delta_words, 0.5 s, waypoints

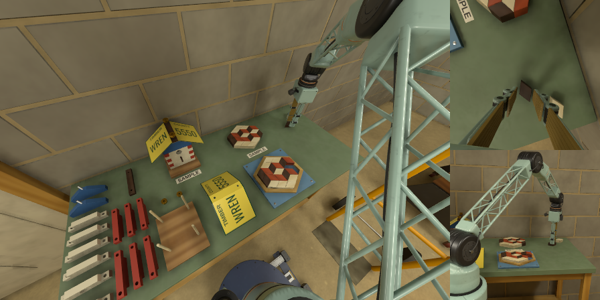R 429 624 767, 0 100 0, -1 0 100, 46. Base. Camera 671, 0 77 64, 100 0 0

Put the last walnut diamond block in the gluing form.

R down 6 tipaway 0 close 21 B500500500
